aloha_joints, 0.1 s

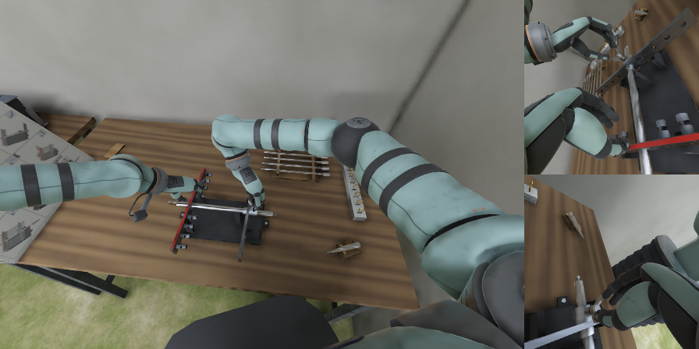R joints 77 26 -79 69 155 -134 -91, 424 -88 140, -1 1 -100, -95 -33 0, 17, tips 13 24 105, 18 54 105, 3 54 105. L joints 82 54 -99 100 97 -24 -19, 480 86 136, 21 -1 -98, -15 99 -4, 26, tips 12 -20 104, 18 -59 105, 3 -59 105. Torso joints 321. Base. Camera 99 -19 647, 62 -18 -77, -25 -97 2
[1.429, 0.934, -1.719, 1.751, 1.686, -0.416, -0.334, 0.32, 0.012, -0.020, 0.104, 0.018, -0.059, 0.105, 0.003, -0.059, 0.105, 1.351, 0.452, -1.382, 1.202, 2.707, -2.335, -1.582, 0.21, 0.013, 0.024, 0.105, 0.018, 0.054, 0.105, 0.003, 0.054, 0.105, 0.321, 0.000, 0.000, 0.000]

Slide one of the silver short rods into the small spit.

[1.425, 0.931, -1.720, 1.748, 1.685, -0.413, -0.336, 0.32, 0.012, -0.021, 0.104, 0.018, -0.059, 0.105, 0.003, -0.059, 0.105, 1.403, 0.399, -1.470, 1.259, 2.630, -2.448, -1.824, 0.21, 0.012, 0.024, 0.105, 0.017, 0.054, 0.106, 0.003, 0.054, 0.105, 0.322, 0.000, 0.000, 0.000]
